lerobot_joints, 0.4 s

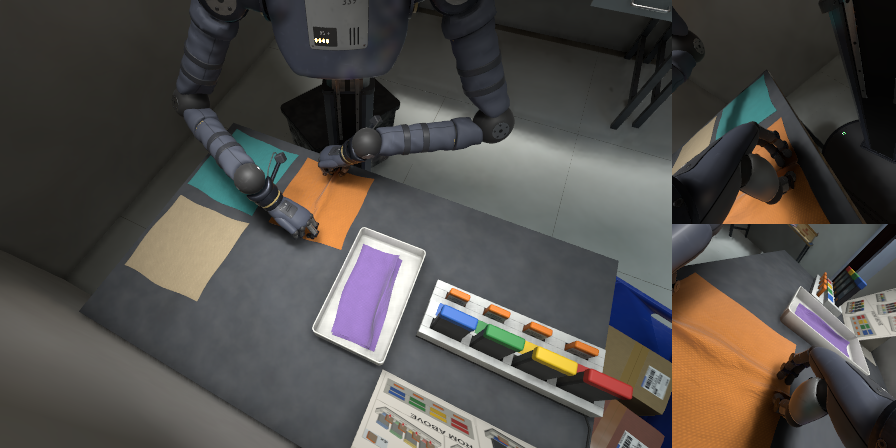R joints 4 36 -38 111 -133 57 151, 367 -105 15, 0 0 -100, 40 92 0, 21, tips 16 34 122, 24 71 125, 6 70 124, -10 41 58, -21 41 52. L joints 18 29 -79 118 46 -61 -39, 169 -27 15, -1 -1 -100, 40 92 -1, 16, tips 15 -32 122, 24 -67 126, 6 -60 123, -10 -42 56, -22 -42 51. Torso joints 796. Base. Camera 820 72 891, -47 -9 -88, -7 100 -6
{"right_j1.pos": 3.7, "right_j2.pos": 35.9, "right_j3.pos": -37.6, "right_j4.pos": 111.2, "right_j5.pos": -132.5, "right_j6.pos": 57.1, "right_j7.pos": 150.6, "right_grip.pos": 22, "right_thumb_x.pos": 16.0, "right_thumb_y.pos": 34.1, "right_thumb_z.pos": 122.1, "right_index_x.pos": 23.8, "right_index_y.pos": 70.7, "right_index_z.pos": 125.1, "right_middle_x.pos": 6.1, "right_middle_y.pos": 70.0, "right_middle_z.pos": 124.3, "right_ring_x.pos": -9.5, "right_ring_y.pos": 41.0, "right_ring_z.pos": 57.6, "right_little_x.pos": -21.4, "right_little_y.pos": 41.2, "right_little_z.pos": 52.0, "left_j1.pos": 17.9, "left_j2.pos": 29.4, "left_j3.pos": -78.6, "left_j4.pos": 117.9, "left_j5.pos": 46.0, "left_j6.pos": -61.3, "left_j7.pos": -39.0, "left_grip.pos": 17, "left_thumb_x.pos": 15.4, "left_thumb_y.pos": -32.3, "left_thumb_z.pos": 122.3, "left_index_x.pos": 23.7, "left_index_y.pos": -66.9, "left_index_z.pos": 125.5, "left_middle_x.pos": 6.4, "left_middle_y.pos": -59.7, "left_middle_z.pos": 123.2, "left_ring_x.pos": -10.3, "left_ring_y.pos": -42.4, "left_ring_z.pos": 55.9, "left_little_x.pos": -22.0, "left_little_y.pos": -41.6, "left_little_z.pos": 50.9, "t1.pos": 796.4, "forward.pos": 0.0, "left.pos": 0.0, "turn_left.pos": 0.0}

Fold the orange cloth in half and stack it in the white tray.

{"right_j1.pos": 3.8, "right_j2.pos": 35.8, "right_j3.pos": -37.7, "right_j4.pos": 110.9, "right_j5.pos": -132.8, "right_j6.pos": 57.5, "right_j7.pos": 150.6, "right_grip.pos": 4, "right_thumb_x.pos": 16.0, "right_thumb_y.pos": 43.6, "right_thumb_z.pos": 119.4, "right_index_x.pos": 22.6, "right_index_y.pos": 60.0, "right_index_z.pos": 123.1, "right_middle_x.pos": 6.1, "right_middle_y.pos": 64.3, "right_middle_z.pos": 123.3, "right_ring_x.pos": -10.2, "right_ring_y.pos": 43.4, "right_ring_z.pos": 55.6, "right_little_x.pos": -21.2, "right_little_y.pos": 41.4, "right_little_z.pos": 51.2, "left_j1.pos": 18.0, "left_j2.pos": 29.6, "left_j3.pos": -78.7, "left_j4.pos": 117.6, "left_j5.pos": 45.6, "left_j6.pos": -61.7, "left_j7.pos": -39.1, "left_grip.pos": 0, "left_thumb_x.pos": 16.5, "left_thumb_y.pos": -41.7, "left_thumb_z.pos": 120.2, "left_index_x.pos": 22.6, "left_index_y.pos": -53.6, "left_index_z.pos": 122.5, "left_middle_x.pos": 5.4, "left_middle_y.pos": -54.0, "left_middle_z.pos": 121.7, "left_ring_x.pos": -10.7, "left_ring_y.pos": -43.6, "left_ring_z.pos": 55.5, "left_little_x.pos": -21.5, "left_little_y.pos": -41.2, "left_little_z.pos": 51.4, "t1.pos": 795.9, "forward.pos": 0.1, "left.pos": 0.0, "turn_left.pos": 0.0}
